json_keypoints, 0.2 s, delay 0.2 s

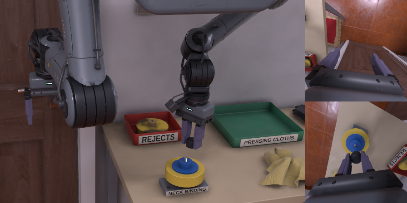R 189 -103 145, 0 1 -100, 84 54 1, 31. L 265 277 219, 0 0 -100, 0 100 0, 94. Base. Camera -936 373 819, 87 -27 -42, -28 -96 5
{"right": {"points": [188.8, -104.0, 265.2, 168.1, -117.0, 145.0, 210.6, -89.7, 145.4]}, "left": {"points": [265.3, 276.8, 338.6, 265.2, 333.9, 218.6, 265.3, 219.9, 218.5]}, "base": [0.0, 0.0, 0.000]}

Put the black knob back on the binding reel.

{"right": {"points": [179.9, -86.0, 249.1, 171.5, -92.5, 129.1, 187.9, -80.7, 129.0]}, "left": {"points": [265.3, 276.7, 338.6, 265.3, 333.7, 218.6, 265.3, 219.7, 218.6]}}
